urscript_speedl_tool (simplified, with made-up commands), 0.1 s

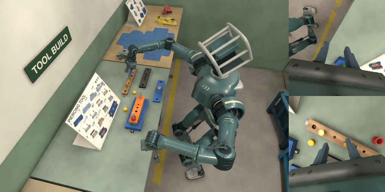R -144 1008 1170, -23 96 -12, -44 1 90, 47. L 22 979 500, -1 97 26, -100 0 -4, 42. Base. Camera 1122, -1 74 67, 100 2 0

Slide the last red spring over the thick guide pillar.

right: speedl(in_tool([-0.040, 0.239, 0.037, -0.11, 0.01, 0.46]), a=5)
right: rq_move(147)
left: speedl(in_tool([0.000, 0.000, 0.000, 0.00, 0.00, 0.00]), a=5)
left: rq_move(158)
set_base([0.000, 0.000, 0.00])
